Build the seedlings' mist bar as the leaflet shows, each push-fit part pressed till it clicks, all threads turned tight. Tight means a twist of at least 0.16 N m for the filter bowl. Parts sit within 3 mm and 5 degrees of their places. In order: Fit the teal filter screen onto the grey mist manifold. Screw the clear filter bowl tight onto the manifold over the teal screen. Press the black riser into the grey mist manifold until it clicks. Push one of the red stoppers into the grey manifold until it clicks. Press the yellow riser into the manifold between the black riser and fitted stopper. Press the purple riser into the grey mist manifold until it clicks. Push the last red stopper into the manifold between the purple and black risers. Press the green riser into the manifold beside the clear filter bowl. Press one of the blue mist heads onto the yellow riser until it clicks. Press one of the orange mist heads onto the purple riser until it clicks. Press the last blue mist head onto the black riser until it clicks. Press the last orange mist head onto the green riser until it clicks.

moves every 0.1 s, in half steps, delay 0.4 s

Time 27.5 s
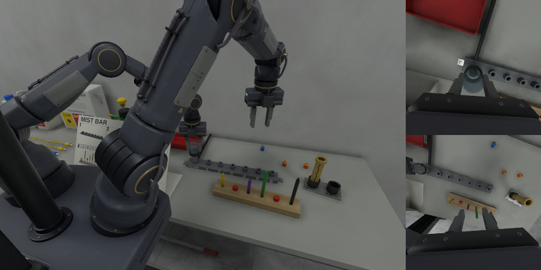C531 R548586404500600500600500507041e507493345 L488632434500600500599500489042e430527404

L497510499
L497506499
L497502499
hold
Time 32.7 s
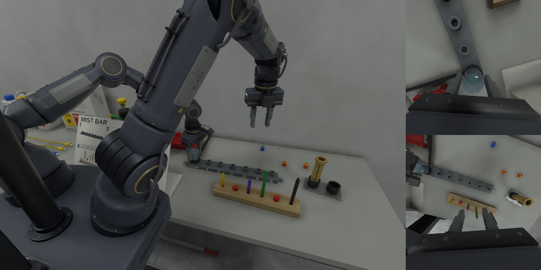C531 R548586404500600500600500507041e507493345 L488641434500600499435500424052e424539418

L497498499500390500500
L497498499500388500500
L497498499500392500500
L497498499499392498500
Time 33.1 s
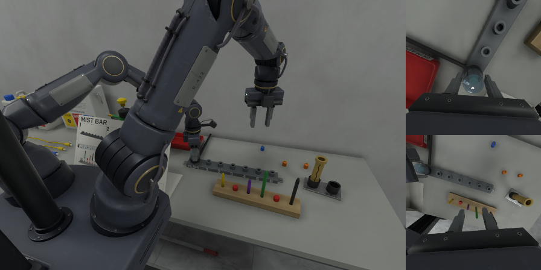C531 R548586404500600500600500507041e507493345 L488641434500600500518500402052e427536413

L497498499499392498500
L497498499500390500500
L497500499500392500500e514502479
L497498499500390500500
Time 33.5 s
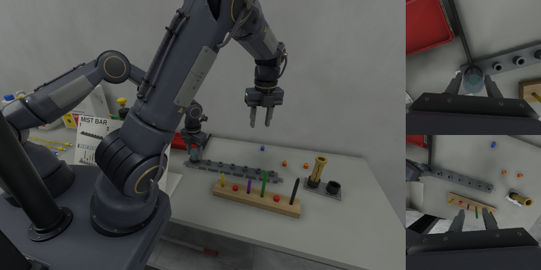C531 R548586404500600500600500507041e507493345 L488640434500600500577500437052e431534408

L497498499500392500500
L499498498500390500500
L497498499500390500500
L497498499500388500500
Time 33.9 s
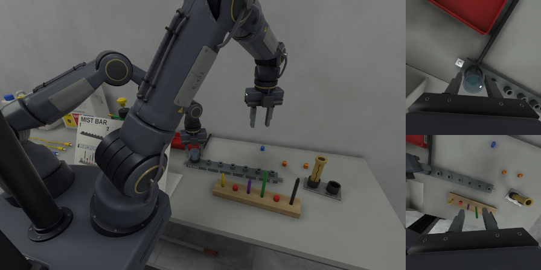C531 R548586404500600500600500507041e507493345 L488641434500600500599500511052e434533403

L497498499500388500500
L497498499502396499500
L497498499502434499500
L497500499500474500500
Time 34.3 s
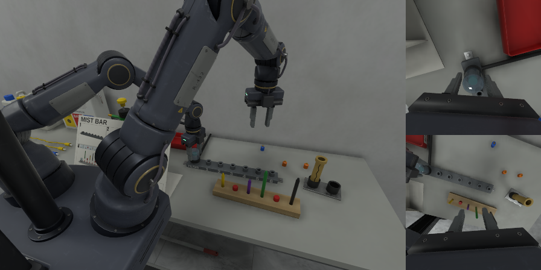C531 R548586404500600500600500507041e507493345 L488641434500600500562500578052e437534398

hold
L498498501500500500487
hold
L497498499
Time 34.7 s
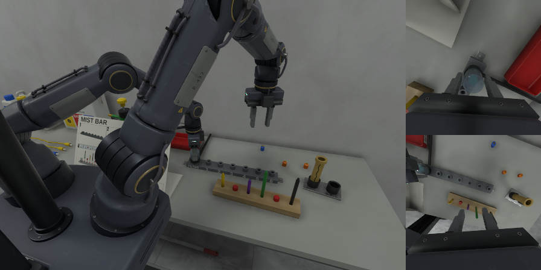C531 R548586404500600500600500507041e507493345 L488640434500600500489500599052e440535393

hold
hold
hold
hold
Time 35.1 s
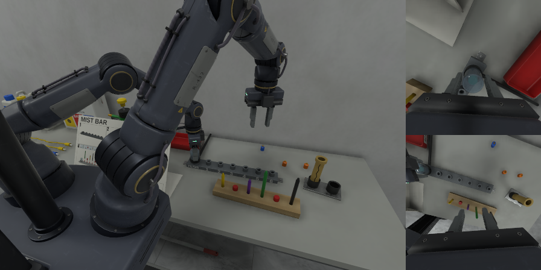C531 R548586404500600500600500507041e507493345 L488641434500600500487500599052e440535393

L497498499500500500496
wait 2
L497498499500546500500
L497498499500590500500
L497498499500608500500
L496498499500608500500
L496498499500612500500
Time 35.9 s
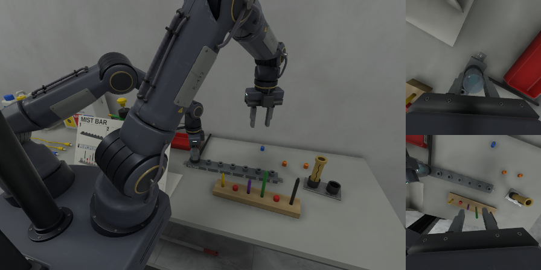C531 R548586404500600500600500507041e507493345 L488641434500600500487500599042e440535393

L496498499500610500500
L497498499500610500500
L497498499500610500500
L497498499500610500500
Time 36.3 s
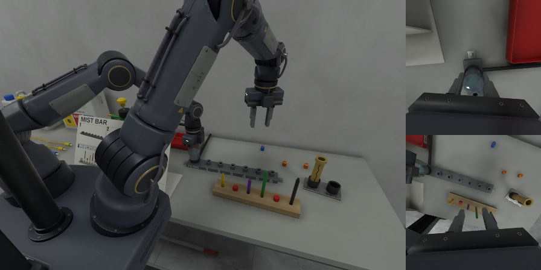C531 R548586404500600500600500507041e507493345 L488641434500600500555500583042e437534398

L497498499500612500500
L497498499500610500500
L497498499500608500500
L497498499500610500500
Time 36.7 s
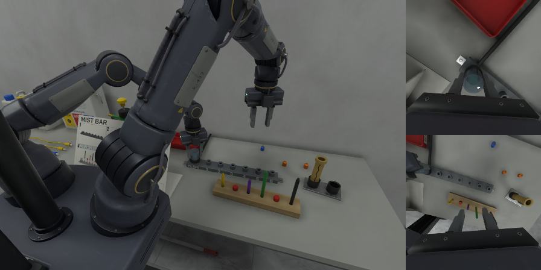C531 R548586404500600500600500507041e507493345 L488641434500600500598500520042e434533403

L497498499500608500500
L497498499500612500500
L497498499500610500500
L496498499500608500500
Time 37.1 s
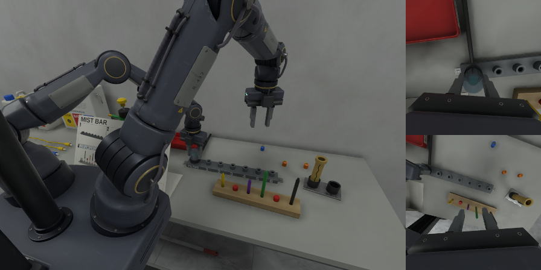C531 R548586404500600500600500507041e507493345 L488641434500600500582500442042e430534409

L496498499500608500500
L496498499500610500500
L497498499500610500500
L497498499500612500500
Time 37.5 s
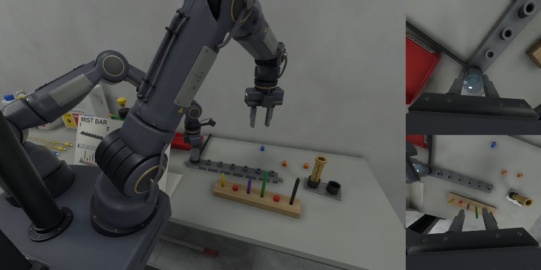C531 R548586404500600500600500507041e507493345 L488641434500600500516500401042e427536414

L496498499500610500500
L496498499500610500500
L496498499500608500500
L496498499500610500500
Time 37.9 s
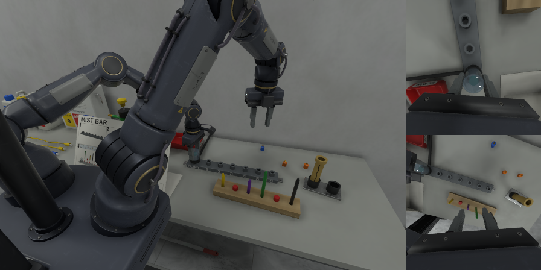C531 R548586404500600500600500507041e507493345 L488641434500600500441500419042e424539418

L496498499500608500500e490520516
L496498499500610500500
L496498499500602500500
L496498499500566500500
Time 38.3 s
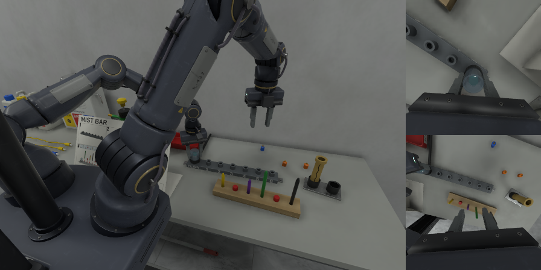C531 R548586404500600500600500507041e507493345 L488641434500600499401500486042e421542422

L496496499500526500500
hold
hold
L496496499500500500511
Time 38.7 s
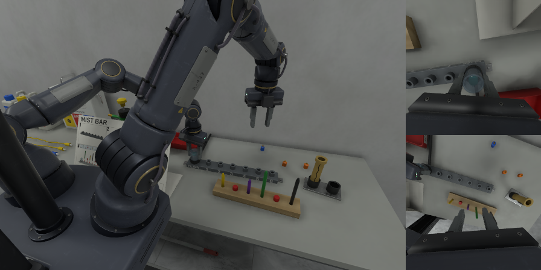C531 R548586404500600500600501507041e507493345 L488641434500600500419500559042e419545425

hold
hold
hold
hold
L497498497500498500500
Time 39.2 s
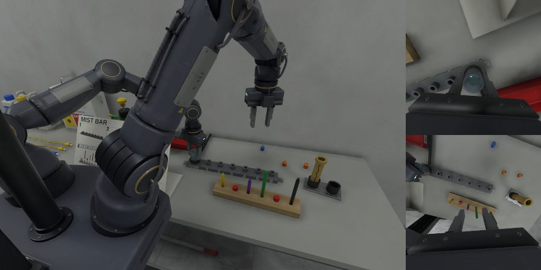C531 R548586404500600500600500507041e507493345 L488641434500600500427500568042e419546425

hold
hold
L499500498500492500500
L497500499500456500500
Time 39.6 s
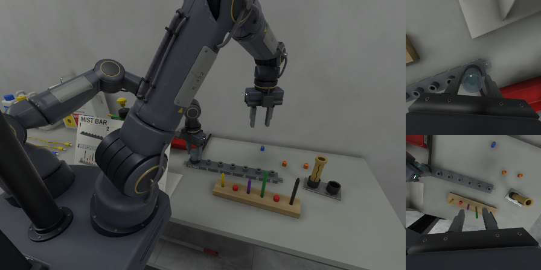C531 R548586404500600500600500507041e507493345 L488641434500600500427500569053e419545425

L497500499500416500500
L497498499500394500500e508492491
L497498499500390500500
L497498499500390500500
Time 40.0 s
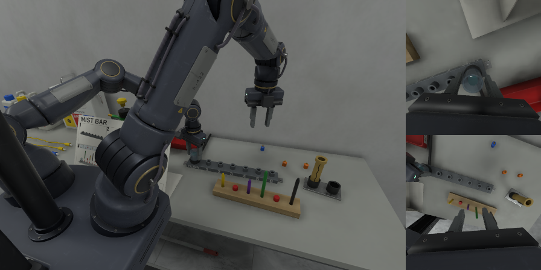C531 R548586404500600500600500507041e507493345 L488641434500600500426500568053e419545425

L499498498502388499500
L499498498502388499500
L497498499500390500500
L498498501500392500500
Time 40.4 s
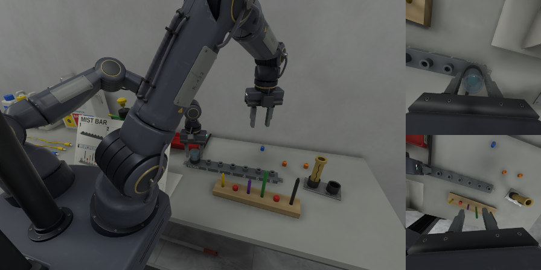C531 R548586404500600500600500507041e507493345 L488641434500600499400500505053e421543423

L498498501500390500500
L497498499500392500500
L497496499500390500500
L497496499500390500500
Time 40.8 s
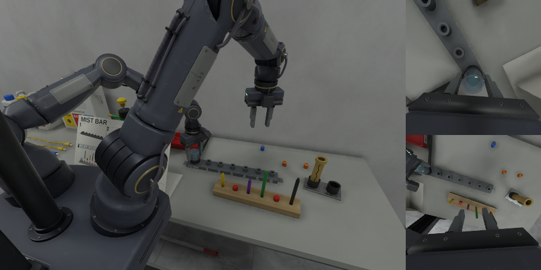C531 R548586404500600500600500507041e507493345 L488641434500600500421500439053e423540419

L497498499500390500500
L497500499500392500500
L497498499500390500500
L497498499502390499500
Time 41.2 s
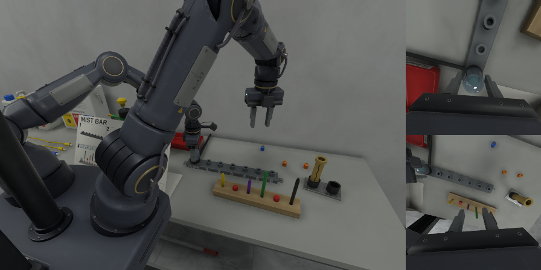C531 R548586404500600500600500507041e507493345 L488641434500600500498500400053e426537415

L497498499502392499500
L499498498500392500500
L497498499499390498500e513500481
L497498499499392498500
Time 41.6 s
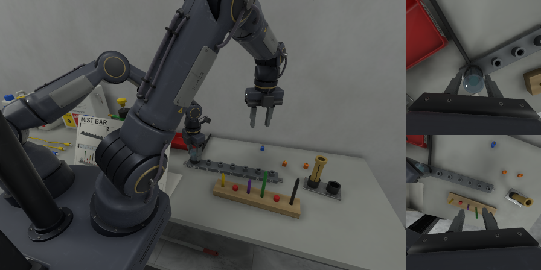C531 R548586404500600500600500507041e507493345 L488641434500600500571500430053e430535410

L497498499500392500500
L497498499500390500500
L497498499500390500500
L497498499500390500500
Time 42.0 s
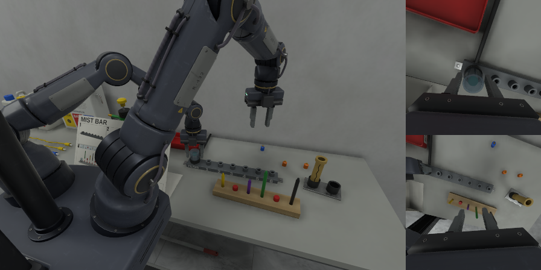C531 R548586404500600500600500507041e507493345 L488641434500600500600500491053e433534405

L497498499500392500500
L497498499500390500500
L497498499502398499500
L499498498502436499500
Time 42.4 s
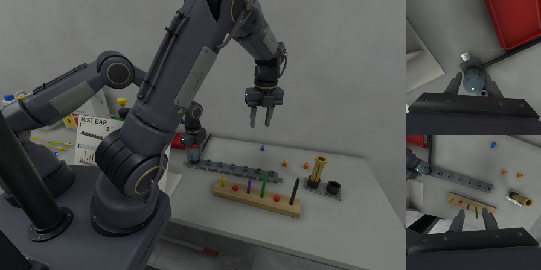C531 R548586404500600500600500507041e507493345 L488641434500600500569500573053e436534399

L497500499500476500500
hold
L497498499500500500486
hold
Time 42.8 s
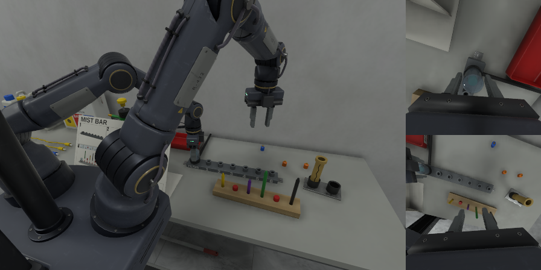C531 R548586404500600500600500507041e507493345 L488641434500600500498500600053e439535394

L497498499
hold
hold
hold
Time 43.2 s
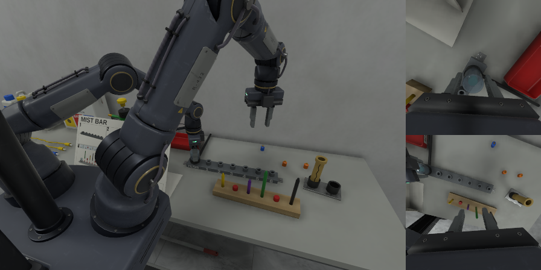C531 R548586404500600500600500507041e507493345 L488641434499600500487500599053e440535393

hold
L497498499500500500496
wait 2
L497498499500544500500
L497498499500590500500
L497500499500610500500
L497498499500610500500
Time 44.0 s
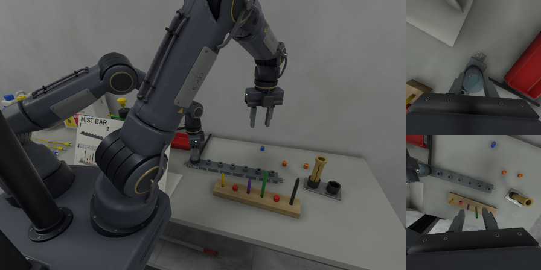C531 R548586404500600500600500507041e507493345 L488641434499600500487500599042e440535393

L497498499500610500500
L497498499500608500500
L497498499500608500500
L497498499500610500500
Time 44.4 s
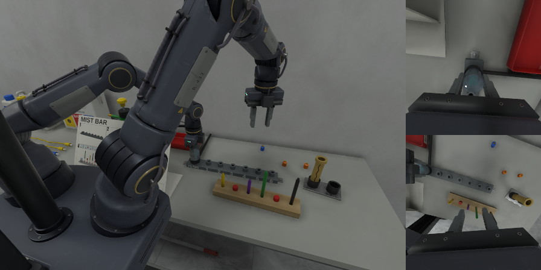C531 R548586404500600500600500507041e507493345 L488641434500600500537500593042e438534396

L497498499500612500500
L497498499500608500500
L497498499500610500500
L497498499500610500500
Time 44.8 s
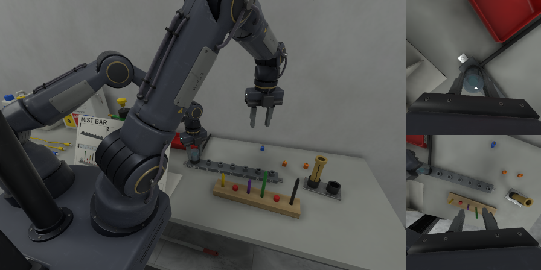C531 R548586404500600500600500507041e507493345 L488641434500600500588500548042e435534402

L496498499500610500500
L496498499500610500500
L496498499500610500500
L496498499500610500500
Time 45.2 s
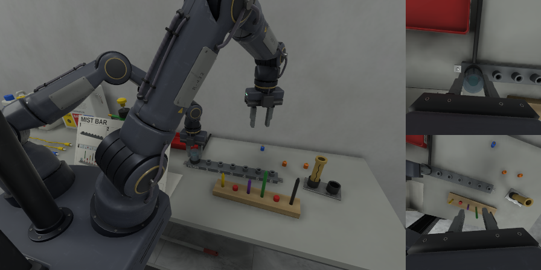C531 R548586404500600500600500507041e507493345 L488641434500600500592500461042e431534407

L496498499500608500500
L496498499500610500500
L496498499500610500500
L496498499500610500500
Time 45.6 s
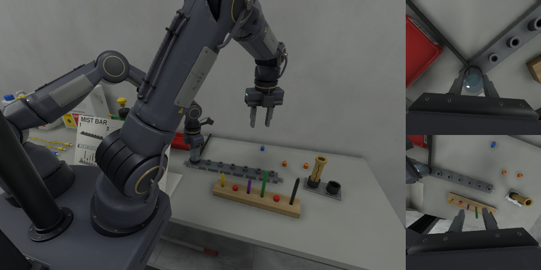C531 R548586404499600500600501507041e507493345 L488641434501600500535500407042e428536413

L496498499500610500500
L496498499500610500500
L496498499500608500500
L496498499500608500500
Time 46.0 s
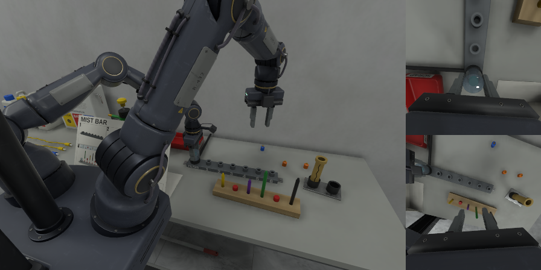C531 R548586404500600500600500507041e507493345 L488641434501600499458500409042e425539417

L496498499500608500500
L496498499500608500500
L496498499500608500500e488520516
L496498499500602500500
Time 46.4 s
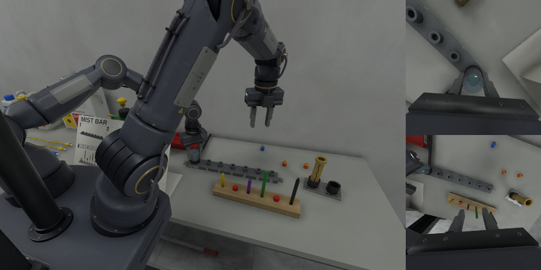C531 R548586404500600500600500507041e507493345 L488641434500600499406500467042e422542421

L496498499500566500500
hold
L496498499500504500500
hold
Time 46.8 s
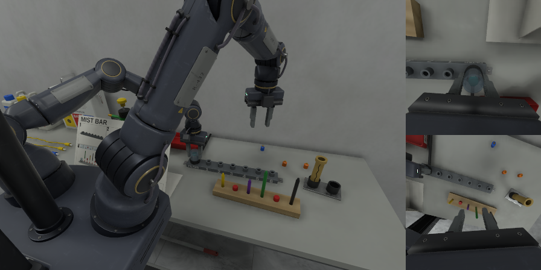C531 R548586404500600500600500507041e507493345 L488642434500600500410500544042e420545424

L496498499500500500521
hold
hold
hold
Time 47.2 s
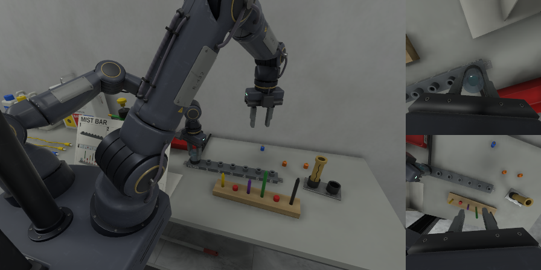C531 R548586404500600500600500507041e507493345 L488642434500600500427500568042e419546425

hold
hold
hold
hold
hold
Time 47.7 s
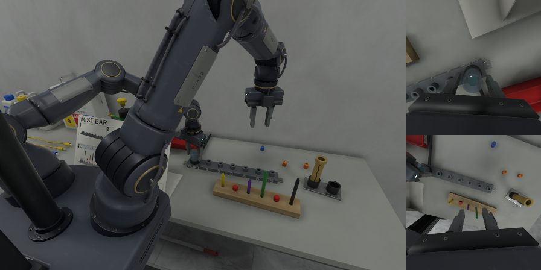C531 R548586404500600500600500507041e507493345 L488641434500600500427500568063e419546425

L499498498500454500490
L499498498500410500500
L499498498502390499500
L497498499502392499500
L497498499500388500500
L497498499500390500500
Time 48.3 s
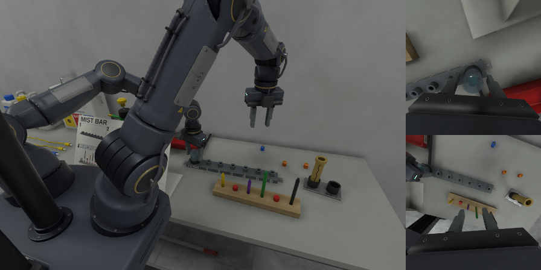C531 R548586404500600500600500507041e507493345 L488642434500600500425500566063e419546425

L497498499500388500500e509492489
L497498499500390500500
L497498499500390500500
L497498499500388500500
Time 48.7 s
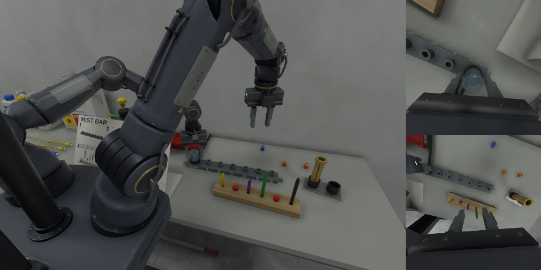C531 R548586404500600500600500507041e507493345 L488642434500600500401500484053e422542422

L499498498500388500500
L498498501500390500500
L497498499502388499500
L497498499502390499500
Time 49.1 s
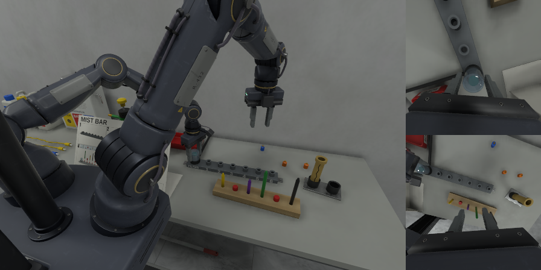C531 R548586404500600500600500507041e507493345 L488642434500600499443500418053e424540419

L497498499500392500500
L498498501500390500500
L498498501500390500500
L499498498499390498500
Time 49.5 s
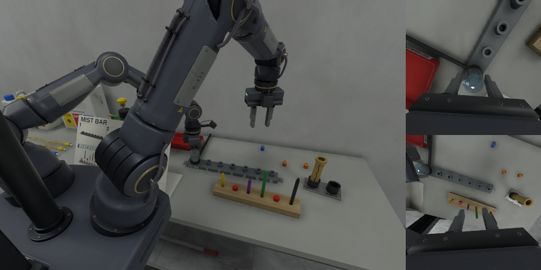C531 R548586404500600500600500507041e507493345 L488642434500600500521500402053e427537414

L497498499499390498500
L497498499500388500500
L497498499500390500500
L497498499500390500500
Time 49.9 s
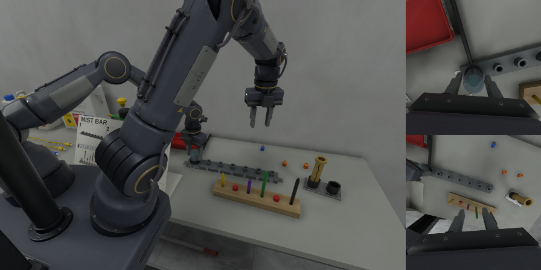C531 R548586404500600500600500507041e507493345 L488642434500600500585500447053e430535409

L497498499500392500500
L497498499500388500500
L497498499500390500500
L497498497500398500500
